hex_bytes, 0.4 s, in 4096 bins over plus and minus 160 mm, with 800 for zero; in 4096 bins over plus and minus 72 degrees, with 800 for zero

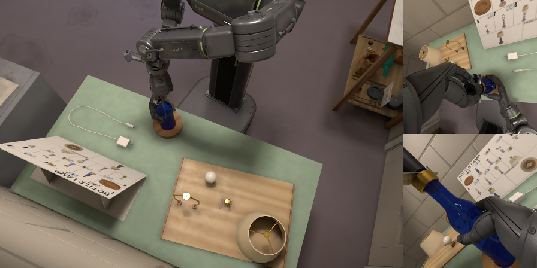R -113 994 502, 67 3 -74, -74 -1 -68, 46, tips 13 8 105, 18 67 105, 4 67 105, -10 69 102, -23 77 91. L -125 833 513, -6 91 40, -19 -41 89, 28, tips 14 -20 104, 20 -60 105, 5 -61 105, -8 -34 53, -17 -33 48. Base. Camera 1126, 2 92 39, 100 -2 0

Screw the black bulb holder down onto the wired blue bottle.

8008008008008008009BD80080080080080080080080080080080080080080080080A7FA80C7F85B3CE5D788067DD7FD80280E7FF7FB8187FE8018007DC7FA7FC7DE800800800
